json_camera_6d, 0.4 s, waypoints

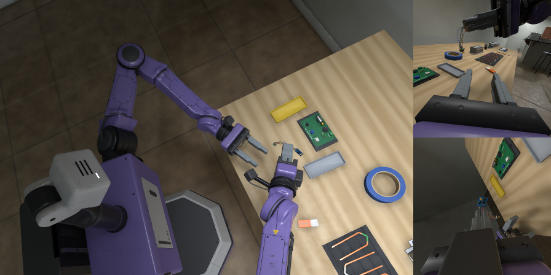R 231 33 848, 27 -70 66, 1 69 73, 1. L 168 62 950, 76 57 -30, -63 75 -17, 44. Camera 1025, -17 -35 -92
{"right": {"position": [0.231, 0.033, 0.848], "rotation": [0.962, 0.194, -0.194, 0.009, 0.686, 0.728], "gripper": 0.001}, "left": {"position": [0.168, 0.062, 0.950], "rotation": [-0.131, -0.319, -0.939, -0.634, 0.755, -0.169], "gripper": 0.044}}

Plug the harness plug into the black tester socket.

{"right": {"position": [0.232, 0.039, 0.848], "rotation": [0.938, 0.202, -0.281, 0.089, 0.643, 0.761], "gripper": 0.000}, "left": {"position": [0.167, 0.061, 0.950], "rotation": [-0.128, -0.308, -0.943, -0.633, 0.757, -0.162], "gripper": 0.044}}
